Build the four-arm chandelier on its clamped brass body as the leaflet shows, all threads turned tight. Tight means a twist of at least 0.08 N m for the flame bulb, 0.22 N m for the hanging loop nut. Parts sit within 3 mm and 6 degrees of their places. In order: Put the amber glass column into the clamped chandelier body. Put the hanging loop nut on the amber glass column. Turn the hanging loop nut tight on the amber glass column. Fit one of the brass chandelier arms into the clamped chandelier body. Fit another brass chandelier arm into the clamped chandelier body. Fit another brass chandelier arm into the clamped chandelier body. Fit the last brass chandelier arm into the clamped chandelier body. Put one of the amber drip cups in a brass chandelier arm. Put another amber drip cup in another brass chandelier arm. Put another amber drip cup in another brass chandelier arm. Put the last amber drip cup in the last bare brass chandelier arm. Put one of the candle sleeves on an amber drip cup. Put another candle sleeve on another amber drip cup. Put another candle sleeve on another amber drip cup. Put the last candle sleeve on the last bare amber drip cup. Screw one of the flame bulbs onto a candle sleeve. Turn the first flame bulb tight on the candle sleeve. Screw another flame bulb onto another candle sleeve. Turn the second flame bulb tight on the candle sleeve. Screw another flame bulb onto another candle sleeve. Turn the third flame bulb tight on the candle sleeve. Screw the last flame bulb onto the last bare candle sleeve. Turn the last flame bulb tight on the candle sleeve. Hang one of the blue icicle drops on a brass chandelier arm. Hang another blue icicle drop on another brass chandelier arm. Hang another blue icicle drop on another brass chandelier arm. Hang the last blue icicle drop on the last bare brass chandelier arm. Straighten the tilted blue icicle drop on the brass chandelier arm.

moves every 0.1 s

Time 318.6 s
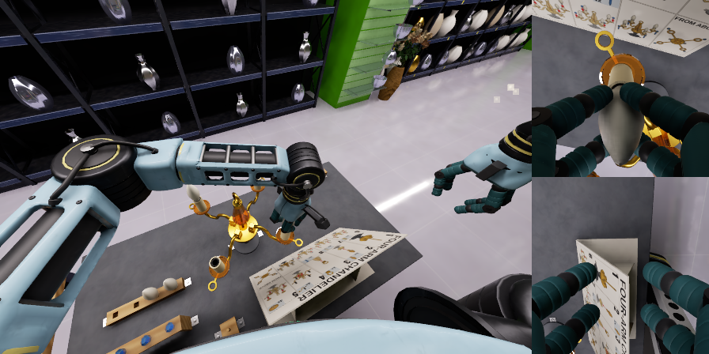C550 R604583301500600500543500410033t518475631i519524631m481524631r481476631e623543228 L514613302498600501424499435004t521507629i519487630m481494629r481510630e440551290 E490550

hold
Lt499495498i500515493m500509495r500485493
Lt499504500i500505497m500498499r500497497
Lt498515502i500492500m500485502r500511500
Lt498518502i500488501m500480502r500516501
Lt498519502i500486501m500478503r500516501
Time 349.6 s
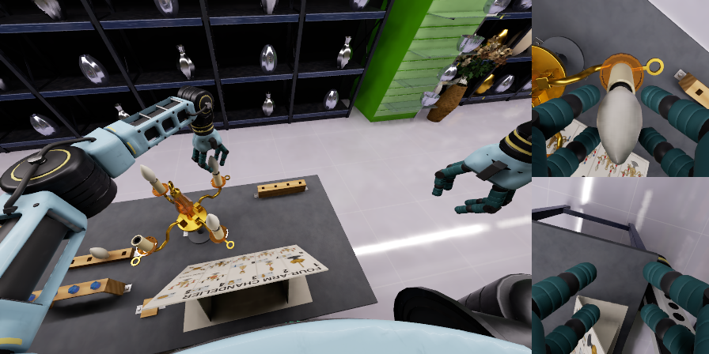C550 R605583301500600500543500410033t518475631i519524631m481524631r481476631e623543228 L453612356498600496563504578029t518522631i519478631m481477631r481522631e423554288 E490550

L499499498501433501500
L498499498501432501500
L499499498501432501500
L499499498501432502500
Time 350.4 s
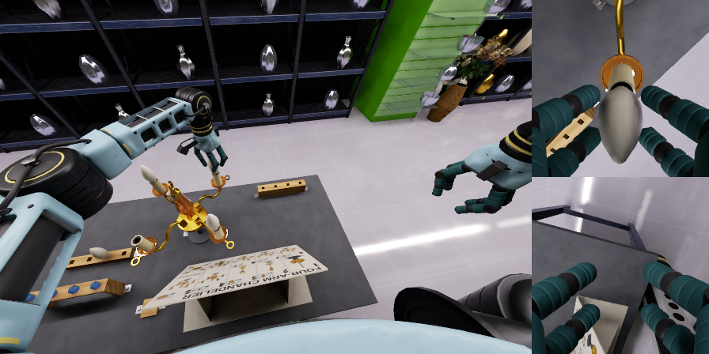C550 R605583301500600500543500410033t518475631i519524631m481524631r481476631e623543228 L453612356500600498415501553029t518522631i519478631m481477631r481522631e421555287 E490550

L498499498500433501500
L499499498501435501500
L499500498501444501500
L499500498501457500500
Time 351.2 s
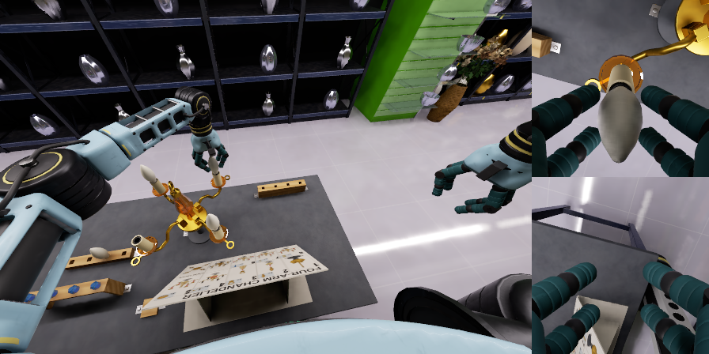C550 R605583301500600500543500410033t518475631i519524631m481524631r481476631e623543228 L453612356500600499411499455029t518522631i519478631m481477631r481522631e420555287 E490550

hold
Lt500496500i500504500m500504500r500496500
hold
Lt500496500i500504500m500504500r500496500
Lt500496500i500504500m500504500r500496500
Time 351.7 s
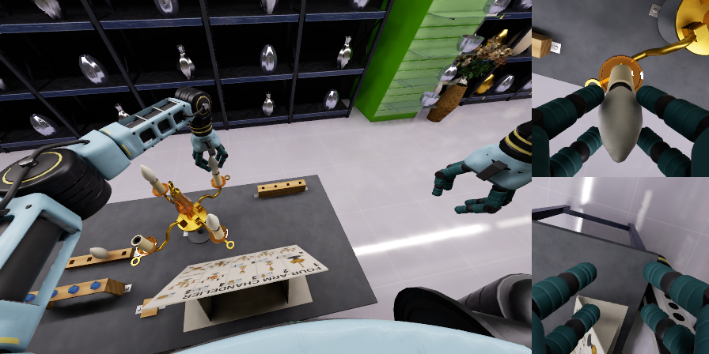C550 R605583301500600500543500410033t518475631i519524631m481524631r481476631e623543228 L453612356500600499410499455021t518519631i519481631m481481631r481519631e420555287 E490550

Lt500496500i500504500m500504500r500496500
Lt500496500i500504500m500504500r500496500
Lt500496500i500504500m500504500r500496500
Lt500501500i500504500m500504500r500496500
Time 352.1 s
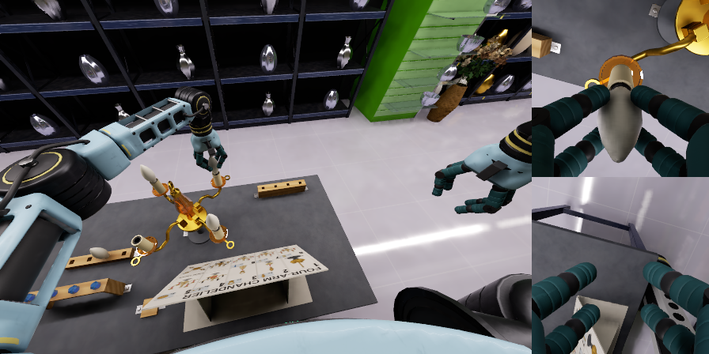C550 R605583301500600500543500410033t518475631i519524631m481524631r481476631e623543228 L453612356500600499410499455014t518515631i519485631m481485631r481514631e420555287 E490550

Li500499500m500499500r500496500
Lt500497499i500503499m500503499r500498499
Lt500492497i500510496m500510496r500491496
Lt500489496i500515494m500514494r500487494
L499500498500507500500t500491497
L499499498500519499500i500512495m500512495
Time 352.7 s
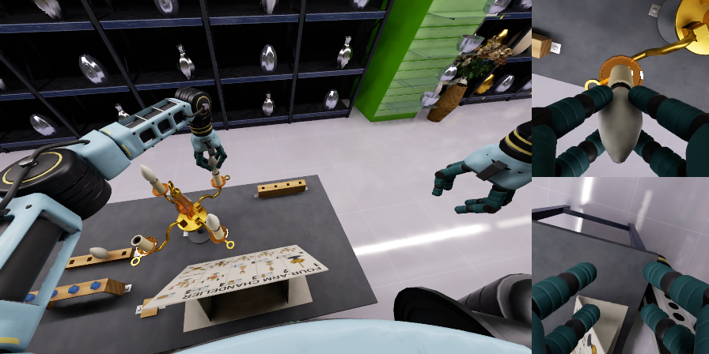C550 R605583301500600500543500410033t518475631i519524631m481524631r481476631e623543228 L453612356500600499410499457010t518513630i519487630m481487630r481512630e420555287 E490550

L499499498500535499500
L499499499500551499500
L499500499500561499500t500491497i500514494m500513495r500487495
L500500499499566499500t500490496i500516493m500515494r500485494
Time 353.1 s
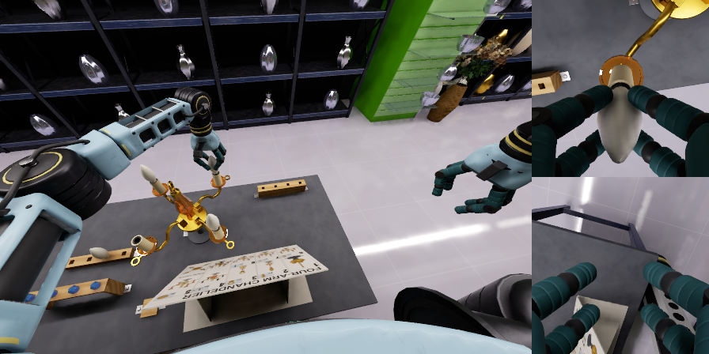C550 R605583301500600500543500410033t518475631i519524631m481524631r481476631e623543228 L453612356500600498401500511010t519513630i519487630m481487630r481512630e420555287 E490550

L500500499499567499500t500489495i500518491m500517492r500483492
L500500499499568498500
L499499499499568498500i500518492
L499499498500568498500
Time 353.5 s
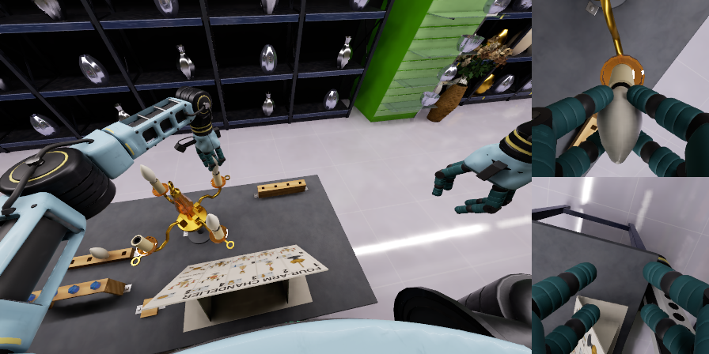C550 R605583301500600500543500410033t518475631i519524631m481524631r481476631e623543228 L453612356500600496442503581009t519512630i519487630m481488630r481511630e422555287 E490550

L500499498500568499500
L500499498500568499500
L500499498499568499500
L499499499499567498500
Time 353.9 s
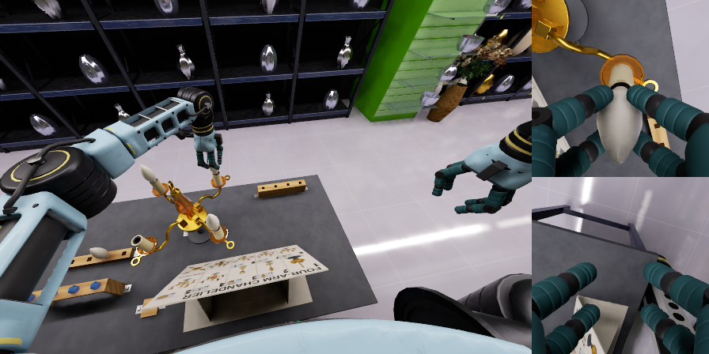C550 R605583301500600500543500410033t518475631i519524631m481524631r481476631e623543228 L453612356498600496522504597009t519512630i519487630m481488630r481511630e423554287 E490550

L499500499499567498500
L499500498500568498500
L500499498500568498500
L499499498499568498500
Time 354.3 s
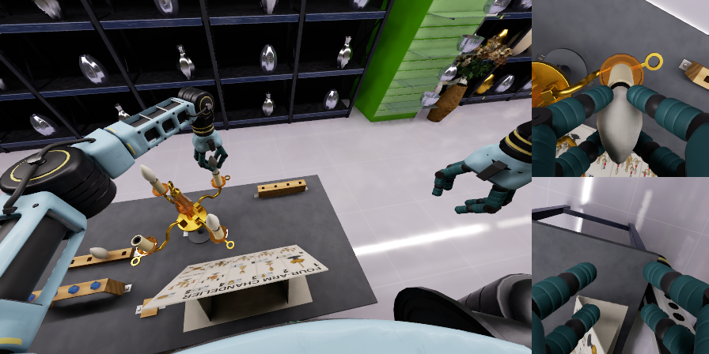C550 R605583301500600500543500410033t518475631i519524631m481524631r481476631e623543228 L453613356498600497588504548009t519512630i519487630m481488630r481511630e422554287 E490550

L499499498499567499500
L500499498499567499500
L500499498500568498500
L499499498499568498500
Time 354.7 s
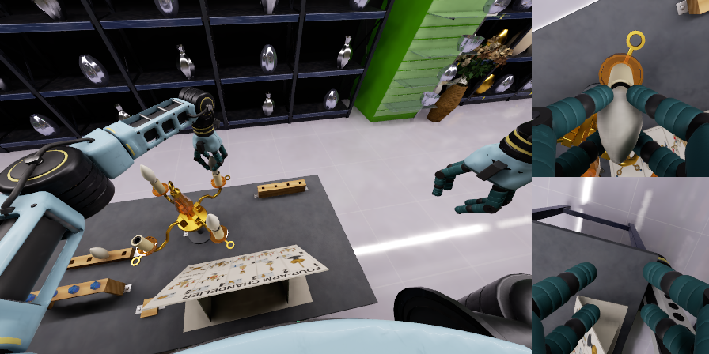C550 R605583301500600500543500410033t518475631i519524631m481524631r481476631e623543228 L453613356497600498594502467008t519512630i519487630m481488630r481511630e422554287 E490550

L499499498499568498500
L499499499499568499500
L499499499499567498500
L499499499499567498500
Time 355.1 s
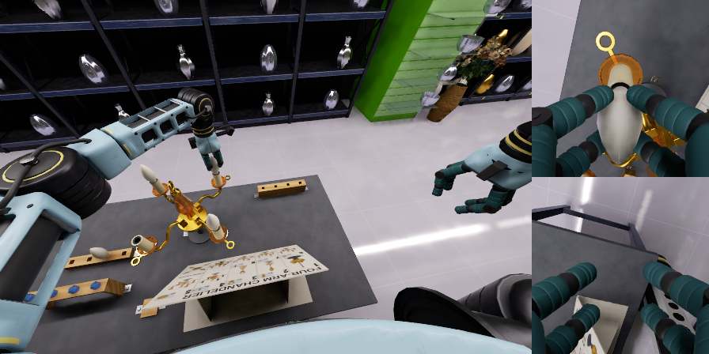C550 R605583301500600500543500410033t518475631i519524631m481524631r481476631e623543228 L453613356498600499538500407008t519512630i519488630m481488630r481511630e421554287 E490550

L499499498499561498500
L499499498500550499500
L499499498500534499500
L499499499500518500500
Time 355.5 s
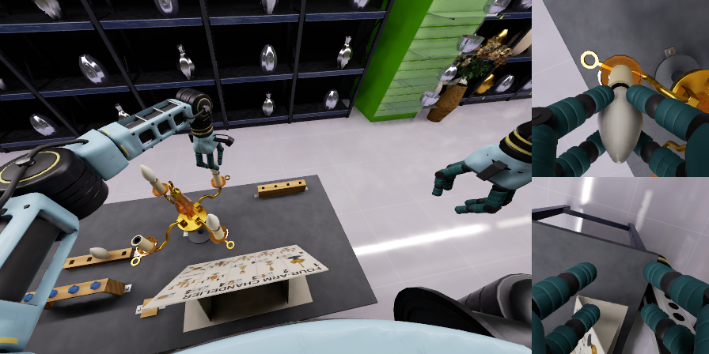C550 R605583301500600500543500410033t518475631i519524631m481524631r481476631e623543228 L453613356499600500474500403008t519512630i519488630m481488630r481511630e419554287 E490550

hold
Lt499494498i500511496m500511496r500490496
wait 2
Lt499495498i500510496m500509496r500491496
Lt499501499i500502498m500502498r500499498
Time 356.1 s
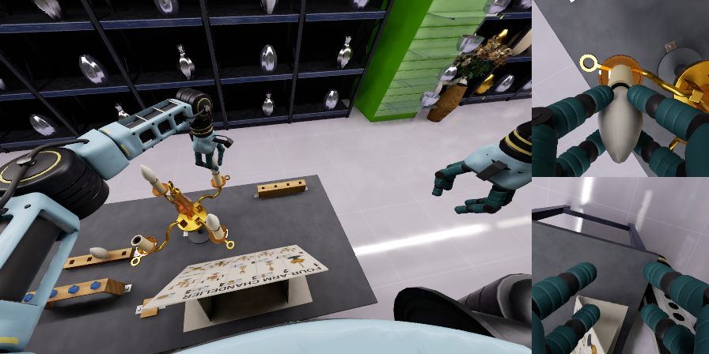C550 R605583301500600500543500410033t518475631i519524631m481524631r481476631e623543228 L453613356499600500469499405009t519513630i519487630m481487630r481512630e420554287 E490550

Lt499507501i500494500m500494500r500507500
Lt500509501i500491501m500491501r500510501
Lt500509501i500490501m500490501r500510501
Lt500505501m500494501r500506501
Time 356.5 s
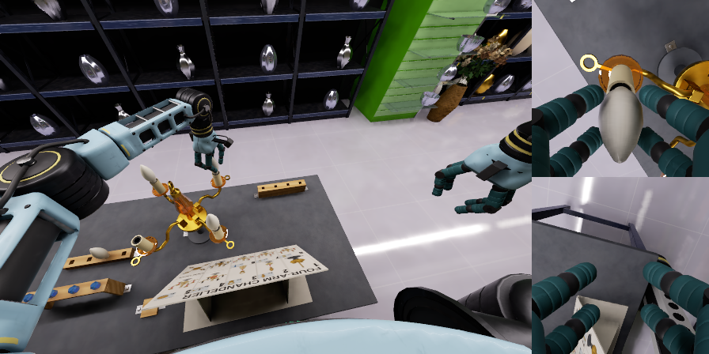C550 R605583301500600500543500410033t518475631i519524631m481524631r481476631e623543228 L453613356499600500469499405027t519522631i519479631m481479631r481521631e420554287 E490550

L499500498t500501500i500497500
hold
L499500498500493500500i500501500
L499499498500481500500
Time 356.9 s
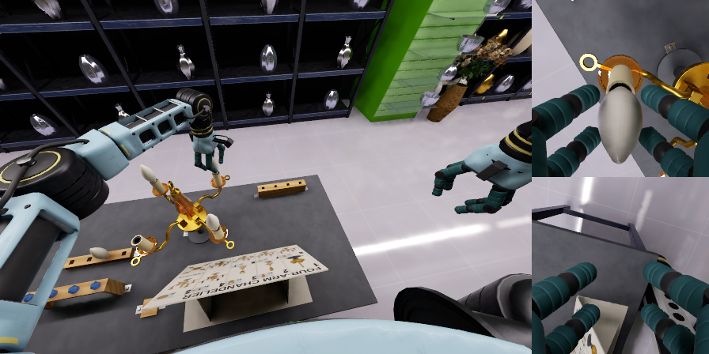C550 R605583301500600500543500410033t518475631i519524631m481524631r481476631e623543228 L453613356499600500473499404029t519522631i519478631m481478631r481522631e420554287 E490550

L500499498500465500500
L500499499501450501500
L500500499501439501500
L499500499501434502500
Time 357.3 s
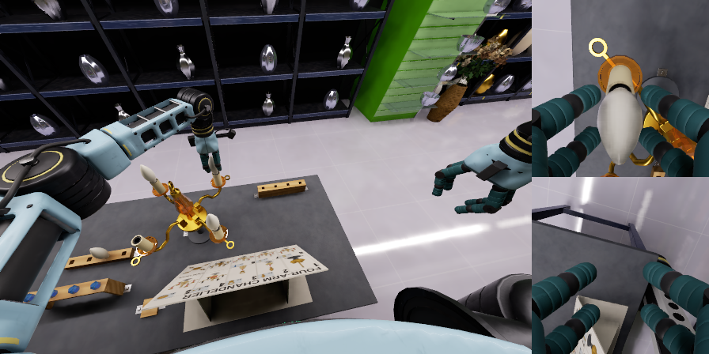C550 R605583301500600500543500410033t518475631i519524631m481524631r481476631e623543228 L453613356498600499535500406028t519522631i519478631m481478631r481522631e420554287 E490550

L499500498501432501500
L499499498501432502500
L499499499501433501500
L499499499501433502500
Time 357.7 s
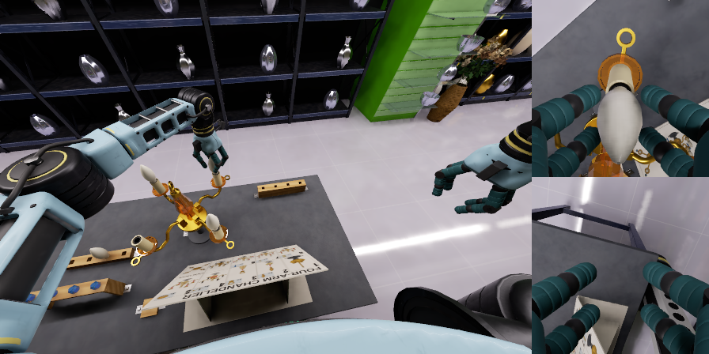C550 R605583301500600500543500410033t518475631i519524631m481524631r481476631e623543228 L453613356497600498593502464028t519522631i519478631m481478631r481522631e422554287 E490550

L499500499501433502500
L500500498501432502500
L499499498502432501500
L499499499502432501500
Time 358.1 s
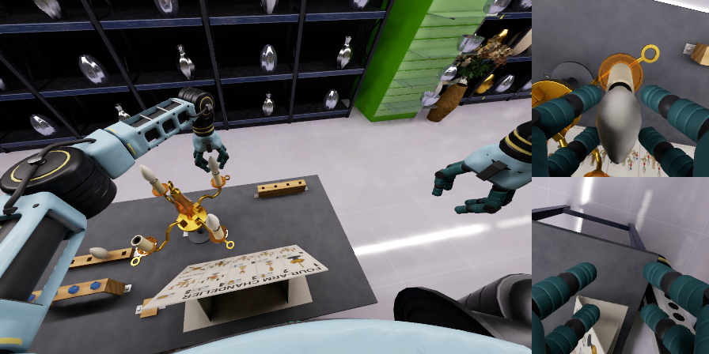C550 R605583301500600500543500410033t518475631i519524631m481524631r481476631e623543228 L453613356498600497589503545028t519522631i519478631m481478631r481522631e422554287 E490550

L498499499501433501500
L499500499500433501500
L499500498500433502500
L499500498501432502500
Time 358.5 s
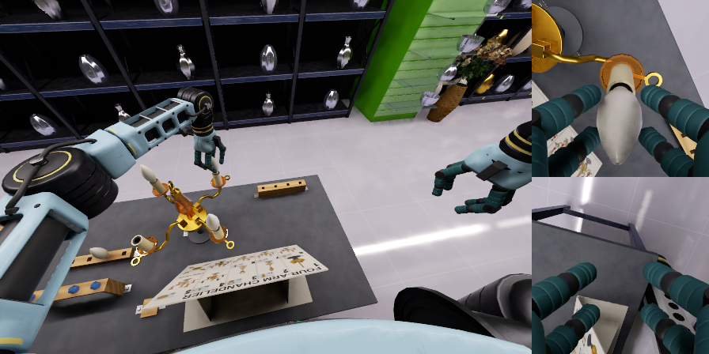C550 R605583301500600500543500410033t518475631i519524631m481524631r481476631e623543228 L453613356499600496526504597028t519522631i519478631m481478631r481522631e423555288 E490550

L499499498501432502500
L499499498501432501500
L499499498501433501500
L499500498501433501500
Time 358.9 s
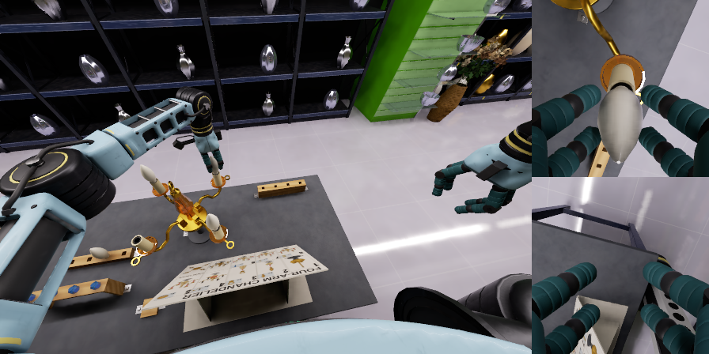C550 R605583301500600500543500410033t518475631i519524631m481524631r481476631e623543228 L453613356500600497445502583028t519522631i519478631m481478631r481522631e422555287 E490550

L499500498501433501500
L499500498501432501500
L498499498501432501500
L498499498501432501500e499497501
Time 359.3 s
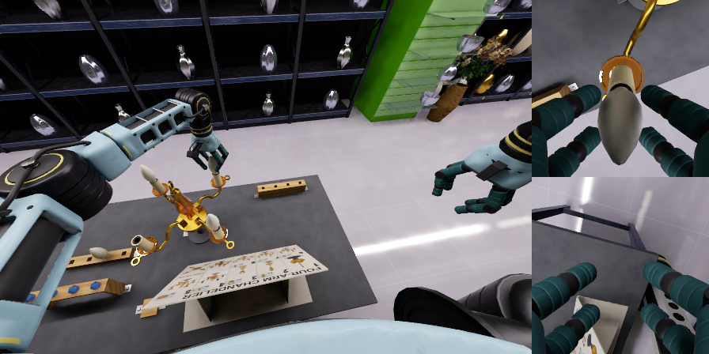C550 R605583301500600500543500410033t518475631i519524631m481524631r481476631e623543228 L453613356500600499401500514028t519522631i519478631m481478631r481522631e420555287 E490550

L499499498500439501500
L499499499500450501500
L500499499500466500500
hold
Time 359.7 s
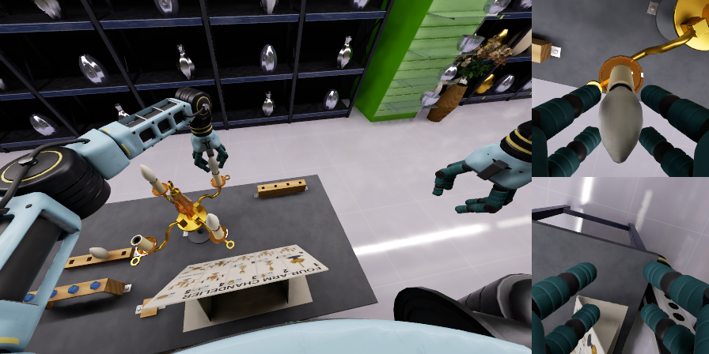C550 R605583301500600500543500410033t518475631i519524631m481524631r481476631e623543228 L453612356500600499409499458028t519522631i519478631m481478631r481522631e420554287 E490550

L499499498501494500500
hold
hold
hold
Lt500495500i500505500m500505500r500495500
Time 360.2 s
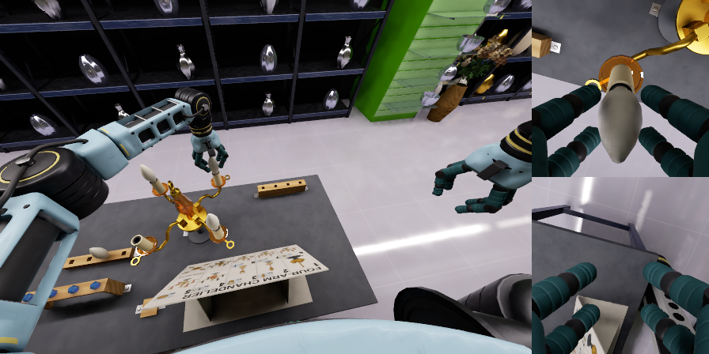C550 R605583301500600500543500410033t518475631i519524631m481524631r481476631e623543228 L453612356500600499410500456028t519522631i519478631m481478631r481522631e420554287 E490550

hold
Lt500495500i500505500m500505500r500495500
Lt500495500i500505500m500505500r500495500
Lt500495500i500505500m500505500r500495500
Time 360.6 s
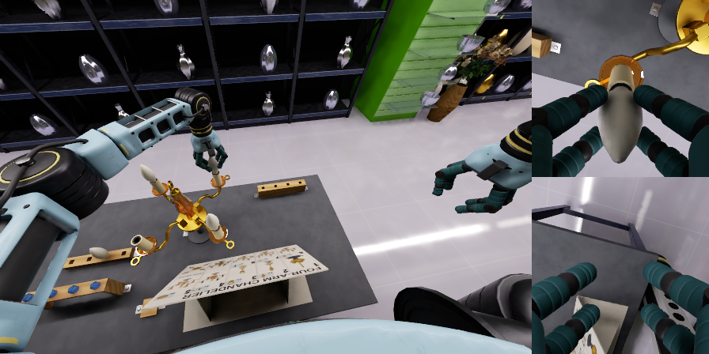C550 R605583301500600500543500410033t518475631i519524631m481524631r481476631e623543228 L453612356500600499410499456016t519516631i519484631m481483631r481517631e420554287 E490550

Lt500495500i500505500m500505500r500495500
Lt500499500i500500499m500505500r500499500
Lt500497499i500505498m500505498r500495498
Lt500493497i500513495m500512495r500487495
Lt500491496i500515494m500514494r500485494
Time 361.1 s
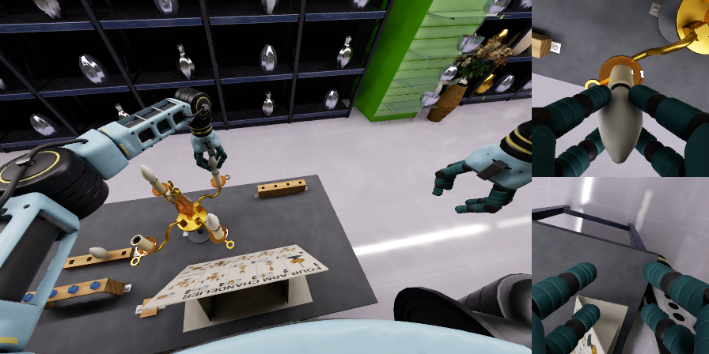C550 R605583301500600500543500410033t518475631i519524631m481524631r481476631e623543228 L453612356500600499410499456010t519513631i519487631m481487631r481514631e420554287 E490550

L499500498500506500500i500513495r500487495
L499500498499519499500t500492497
L499500499499535499500r500488495
L499500499499550499500i500513495
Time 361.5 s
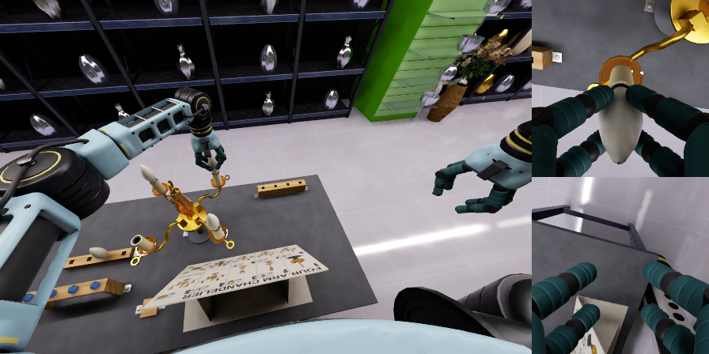C550 R605583301500600500543500410033t518475631i519524631m481524631r481476631e623543228 L453612356500600498403500475007t519511630i519488630m481488631r481512631e420554287 E490550

L499500499500560499500t499492497i500515494m500514494r500486494
L499499499500565499500t499491496i500516493m500515493r500484493
L499499499499566499500t499489496i500518492m500517492r500482492
L500499499499566499500
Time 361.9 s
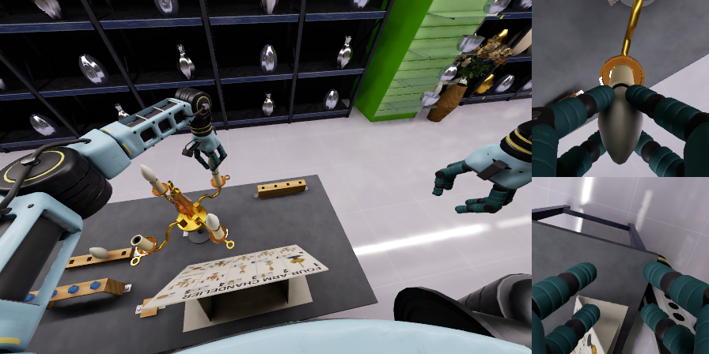C550 R605583301500600500543500410033t518475631i519524631m481524631r481476631e623543228 L453613356500600497413501550006t519511630i519488630m481489630r481512630e421554287 E490550

L500500499499566498500
L500500498500566498500
L500499498500566498500
L500499498500566499500
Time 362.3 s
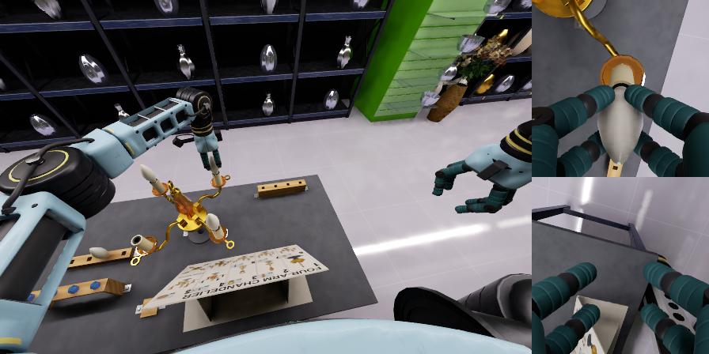C550 R605583301500600500543500410033t518475631i519524631m481524631r481476631e623543228 L453613356500600496477503597006t519510630i519488630m481489630r481511630e422554287 E490550

L500499499499567499500
L500499499499567499500
L500499498499566498500
L500499498500566498500
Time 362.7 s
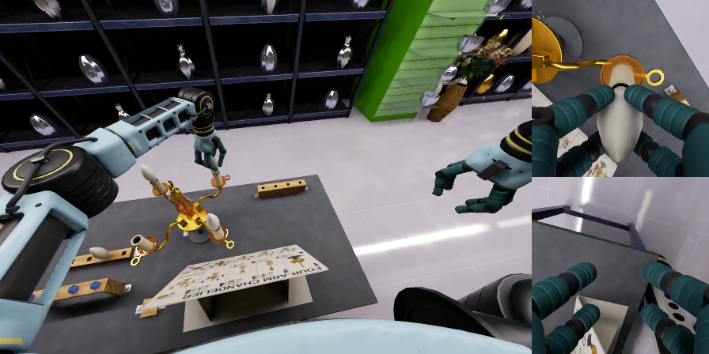C550 R605583301500600500543500410033t518475631i519524631m481524631r481476631e623543228 L453613356498600496556505583006t519510630i519488630m481489630r481511630e423554288 E490550

L499499498500566498500
L499499498500566498500
L499499498499566498500
L500500498499566498500
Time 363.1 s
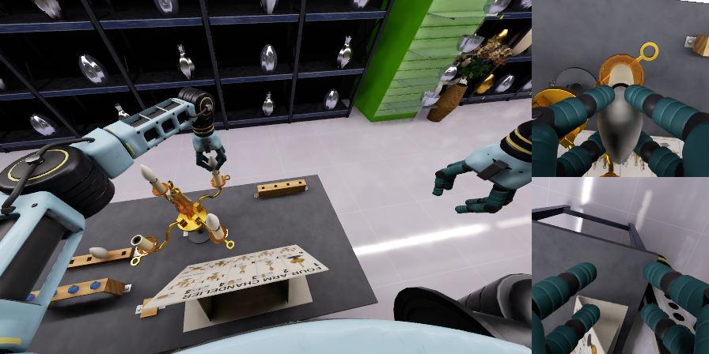C550 R605583301500600500543500410033t518475631i519524631m481524631r481476631e623543228 L453613356497600497599503515006t519510630i519488630m481489630r481511630e422554287 E490550

L500500498499566499500
L499500498499566499500
L499499498499566498500
L499499498499566498500
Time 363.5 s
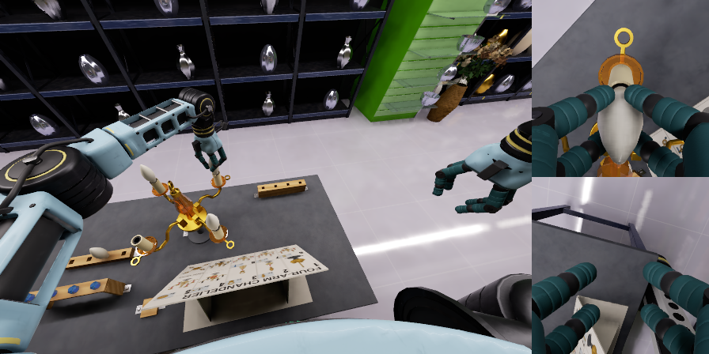C550 R605583301500600500543500410033t518475631i519524631m481524631r481476631e623543228 L453613356497600499578502438006t519510630i519488630m481489630r481511630e421554287 E490550

L499500498499558498500
L499500499500543499500t499489495i500519491m500518491r500482491
L499499499500525499500
L499499499500512500500
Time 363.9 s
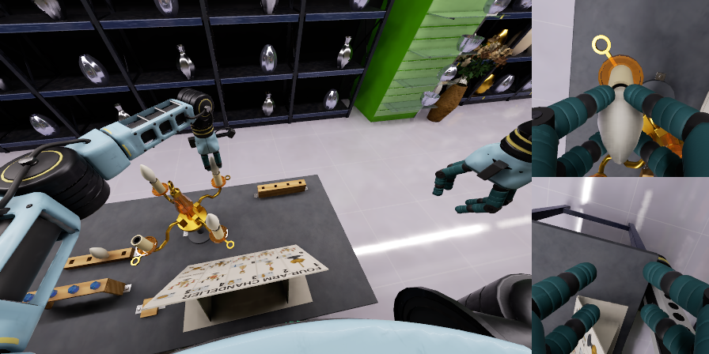C550 R605583301500600500543500410033t518475631i519524631m481524631r481476631e623543228 L453613356498600500532500405005t520510630i519488630m481490630r481511630e420554287 E490550

hold
hold
L499499498
hold
